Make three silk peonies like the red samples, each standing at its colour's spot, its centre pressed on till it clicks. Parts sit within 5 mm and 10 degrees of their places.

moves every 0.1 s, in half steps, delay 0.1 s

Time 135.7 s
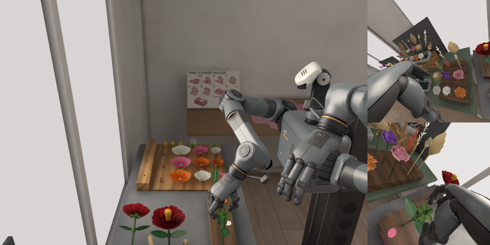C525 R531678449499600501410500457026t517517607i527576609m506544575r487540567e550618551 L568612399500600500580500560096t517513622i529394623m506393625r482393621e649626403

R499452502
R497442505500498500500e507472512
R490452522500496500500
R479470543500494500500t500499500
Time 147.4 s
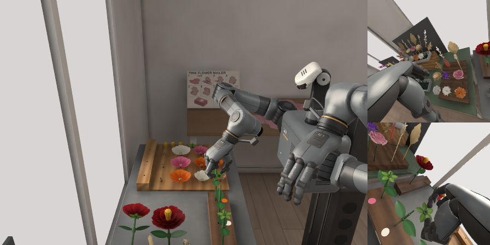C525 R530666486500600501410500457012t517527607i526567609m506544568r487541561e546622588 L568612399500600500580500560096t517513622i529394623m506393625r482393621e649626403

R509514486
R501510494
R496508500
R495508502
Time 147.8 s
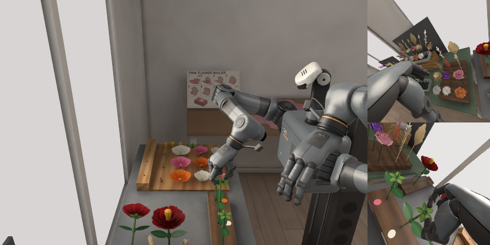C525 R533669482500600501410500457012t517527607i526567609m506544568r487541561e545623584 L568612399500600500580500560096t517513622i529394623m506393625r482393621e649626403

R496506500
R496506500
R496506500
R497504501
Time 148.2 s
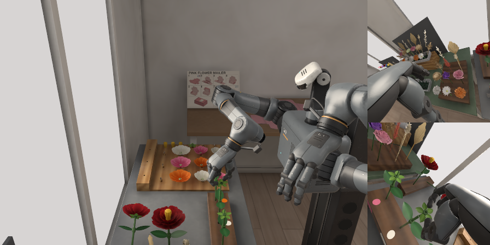C525 R532671482500600501410500457012t517527607i526567609m506544568r487541561e545624584 L568612399500600500580500560096t517513622i529394623m506393625r482393621e649626403

R497504501
R497504501
R497506501
R498506499
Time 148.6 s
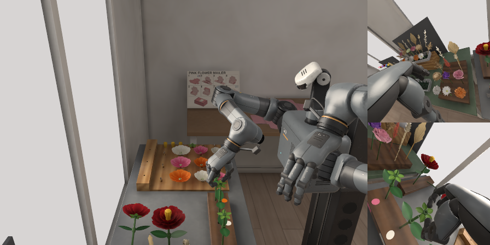C525 R531672482500600501410500457012t517527607i526567609m506544568r487541561e544625584 L568612399500600500580500560096t517513622i529394623m506393625r482393621e649626403

R500506500
R500504500
hold
hold
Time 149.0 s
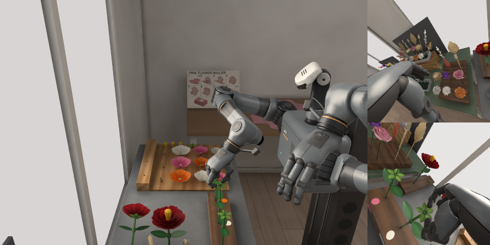C525 R531673482500600501410500457012t517527607i526567609m506544568r487541561e544625584 L568612399500600500580500560096t517513622i529394623m506393625r482393621e649626403

R503506504
R505512504
R505516504
R504516502
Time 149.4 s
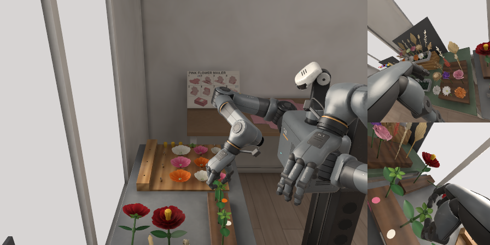C525 R531675483500600501410500457012t517527607i526567609m506544568r487541561e544626585 L568612399500600500580500560096t517513622i529394623m506393625r482393621e649626403

R502514501
R500512500t500501500
R500508500i500499500
Rt500499500i500501500
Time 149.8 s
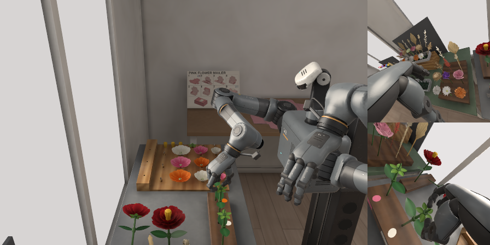C525 R531678483500600501410500457012t517527607i526566609m506544568r487541561e544628585 L568612399500600500580500560096t517513622i529394623m506393625r482393621e649626403

Rt500499500i500502500
Rt500497500i500503500
Rt500497500i500503500
Rt500492501i501507500m500500503r500499503
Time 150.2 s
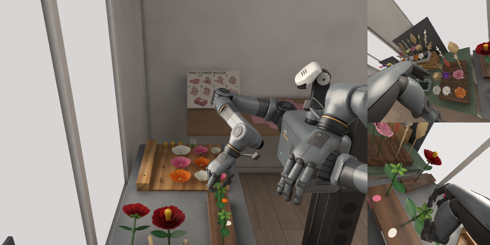C525 R532678483500600501410500457015t517525607i526569609m506544568r487541561e544628585 L568612399500600500580500560096t517513622i529394623m506393625r482393621e649626403

Rt500492501i501507500m500500505r500499504
Rt500494500m500500505r500499505
Rr500500503
Rm500500502r500500502
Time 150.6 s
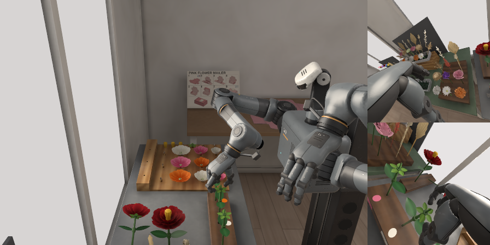C525 R532678483500600501410500457026t517517608i527576609m506544573r487540565e544628585 L568612399500600500580500560096t517513622i529394623m506393625r482393621e649626403

hold
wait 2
R500486500
R500470500e504478500
R499452502
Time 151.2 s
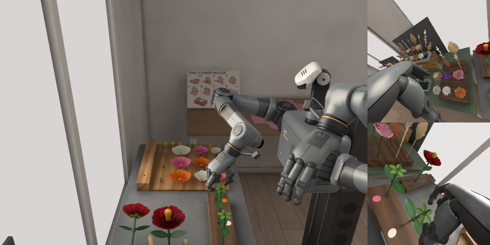C525 R531675483500600501410500457026t517517607i527576609m506544575r487540566e544626585 L568612399500600500580500560096t517513622i529394623m506393625r482393621e649626403

R497442505
R487454523
R474472545
R460490569
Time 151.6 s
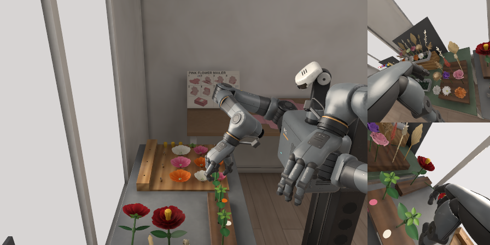C525 R529666487500600501410500457026t517517607i527576609m506544575r487540566e546622590 L568612399500600500580500560096t517513622i529394623m506393625r482393621e649626403

R447500588
R442506597e531512588
R442510597e537510584
R443516595e539514576
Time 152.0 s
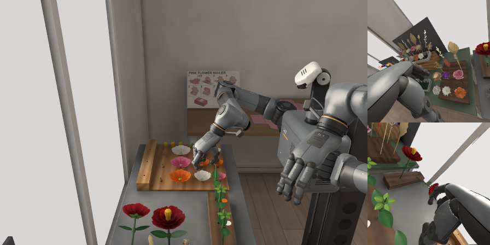C525 R518666504500600501410500457026t517517607i527576609m506544575r487540566e550625604 L568612399500600500580500560096t517513622i529394623m506393625r482393621e649626403

R444522593e540520573
R446528594e542518565
R451532596e547512560
R461532599
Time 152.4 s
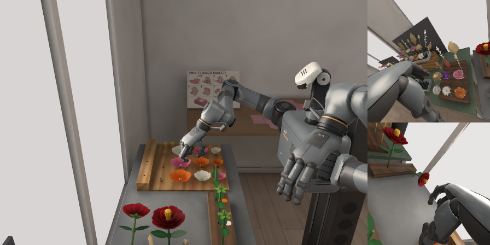C525 R505672527500600501410501457026t517517607i527576609m506544575r487540566e561629623 L568612399500600500580500560096t517513622i529394623m506393625r482393621e649626403

R471534602
R485534604
R496534605
R504534606
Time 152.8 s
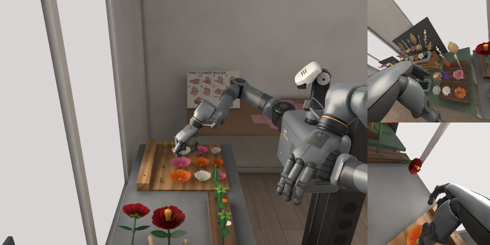C525 R501679547500600501410501457026t517517607i527576609m506544575r487540566e571630632 L568612399500600500580500560096t517513622i529394623m506393625r482393621e649626403

R510534605
R511534607
R513534606
R511534605
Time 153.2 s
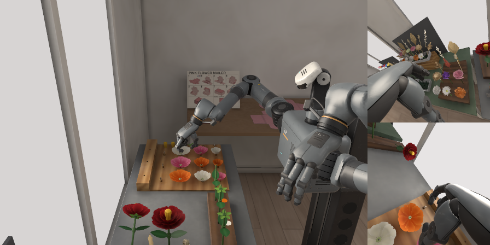C525 R503687572500600500410500457026t517517607i527576609m506544575r487540566e592628643 L568612399500600500580500560096t517513622i529394623m506393625r482393621e649626403

R511534607
R509534606
R509534606
R511534607502498501500
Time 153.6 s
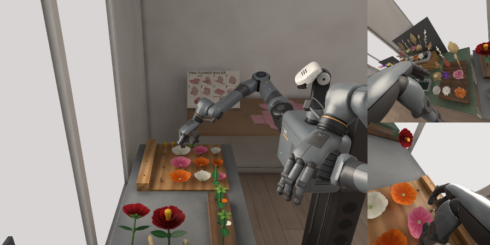C525 R505693592500600500410500457026t517517607i527576609m506544575r487540566e603625645 L568612399500600500580500560096t517513622i529394623m506393625r482393621e649626403

R511534605
R511534605
R511534607
R511534607
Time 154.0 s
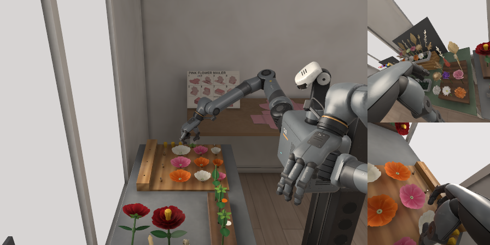C525 R508701615500600500410500456026t517517607i527576609m506544575r487540566e610623645 L568612399500600500580500560096t517513622i529394623m506393625r482393621e649626403

R509534606
R510532600
R509528588
R507524572
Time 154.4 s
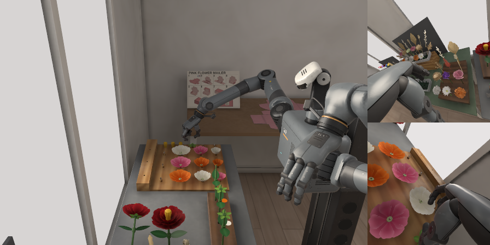C525 R509708637500600500410500456026t517517607i527576609m506544575r487540566e611623645 L568612399500600500580500560096t517513622i529394623m506393625r482393621e649626403

R507518554
R504510538
R502506523
hold
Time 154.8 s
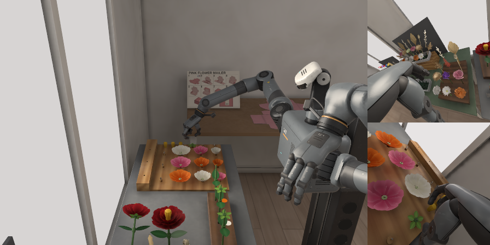C525 R510711648500600500410500456026t517517607i527576609m506544575r487540566e609625645 L568612399500600500580500560096t517513622i529394623m506393625r482393621e649626403

hold
R500500500
hold
R500502500
R500510500
R502522501
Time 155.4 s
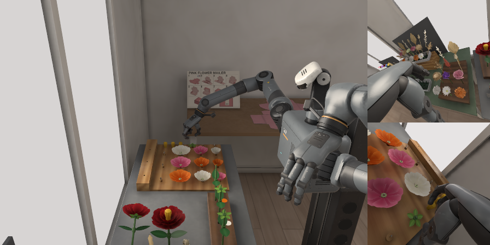C525 R510712649500600501410500456026t517517607i527576609m506544575r487540566e609625645 L568612399500600500580500560096t517513622i529394623m506393625r482393621e649626403

R503532499
R503538499
R500538500
R500536500t501503500i500497500
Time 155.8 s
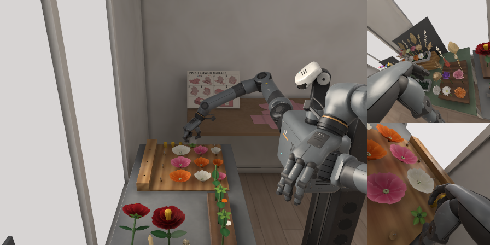C525 R511718649500600501410500456026t517517607i527576609m506544575r487540566e607627646 L568612399500600500580500560096t517513622i529394623m506393625r482393621e649626403

R499526502t501505500i500495500
R500516500
R500508500t500503500i500495500
Ri500495500
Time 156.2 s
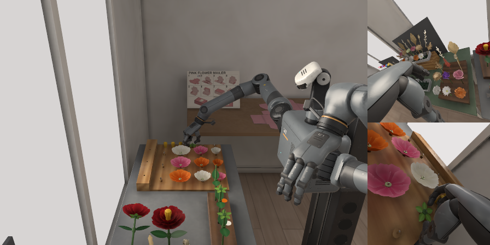C525 R511724649500600501410500456020t518521607i526572609m506544575r487540566e604629646 L568612399500600500580500560096t517513622i529394623m506393625r482393621e649626403

Rt500501500i500495500
Rt500502500i500495500
Rt500503500i500501500
Rt500504500i500501500
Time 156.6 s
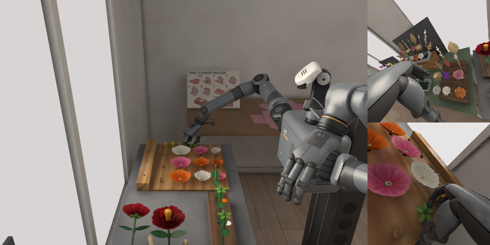C525 R511724649500600501410500456016t518523607i526567609m506544575r487540566e604629646 L568612399500600500580500560096t517513622i529394623m506393625r482393621e649626403

Rt500504500
hold
Rt500503500
Rt500498500i500499500
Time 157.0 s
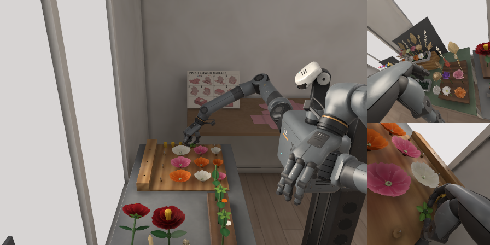C525 R511724649500600501410500456012t518527608i526569609m506544575r487540566e604629646 L568612399500600500580500560096t517513622i529394623m506393625r482393621e649626403

R500498500t500500499i500496498m500500499r500500499
R500488500m500500497r500500497
R500474500t500502499
R502462496m500500497r500500497
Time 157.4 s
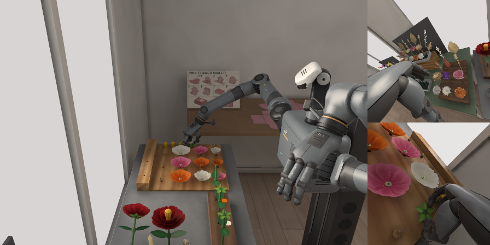C525 R511723649500600501410500456012t518526607i526567608m506544573r487540565e605629646 L568612399500600500580500560096t517513622i529394623m506393625r482393621e649626403

R503454490i500497500m500500497r500500497
R502450468500496500500m500500497
R504452440498492499500m500500497r500501498
R507456417498484499500t501503499
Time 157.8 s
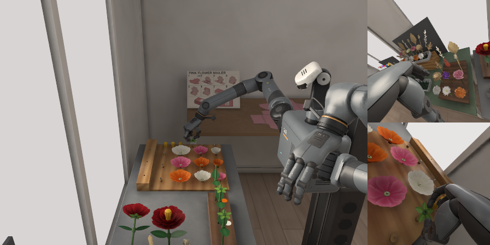C525 R511714646500600501411500455012t517526607i526567609m506544570r487540562e609625645 L568612399500600500580500560096t517513622i529394623m506393625r482393621e649626403

R509460402500478500500
R507462397500472500500
R508462395500470500500
R508464395498468499500
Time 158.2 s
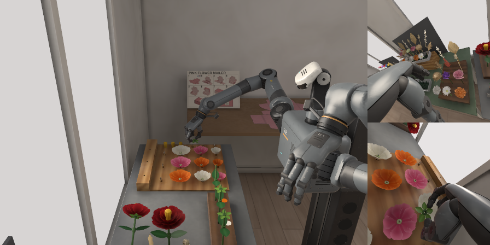C525 R513704623500600501420500440012t517526607i526567609m506544568r487541561e612621644 L568612399500600500580500560096t517513622i529394623m506393625r482393621e649626403

R508464395498468499500
R508464395498468499500
R508462395500468500500
R508462395500468500500
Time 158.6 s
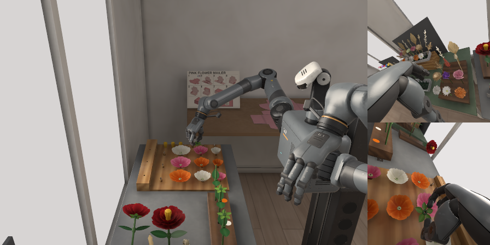C525 R515696601500600501437500423012t517526607i526567609m506544568r487541561e609622645 L568612399500600500580500560096t517513622i529394623m506393625r482393621e649626403

R508462395498470499500
R508464395498470499500
R508462395500468500500
R508462395500468500500e437508488
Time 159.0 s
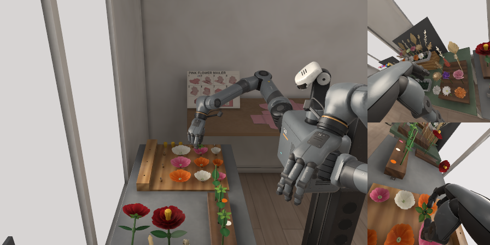C525 R517688578500600501456501410012t517526607i526567609m506544568r487541561e599626644 L568612399500600500580500560096t517513622i529394623m506393625r482393621e649626403

R507464397498470499500e434506484
R508462395498468499500
R510464396498468499500
R508462395500468500500
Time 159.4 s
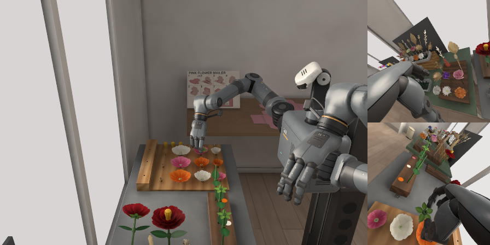C525 R519680556500600501479501402012t517526607i526567609m506544568r487541561e584628639 L568612399500600500580500560096t517513622i529394623m506393625r482393621e649626403

R507462397500470500500
R508462395497470501500
R510464396497472501500e423500439
R508466404500478500500e433492437
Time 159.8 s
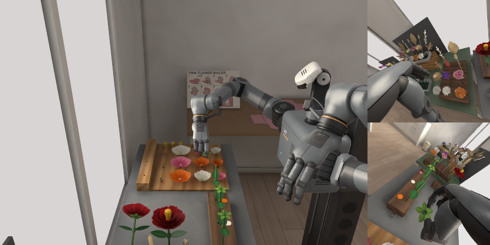C525 R521672533500600501502501400012t517526607i526567609m506544568r487541561e566629628 L568612399500600500580500560096t517513622i529394623m506393625r482393621e649626403

R508470415500484500500e445492440
R507476430498490499500e459494451
R505480447497494501500
R503486466499498502500
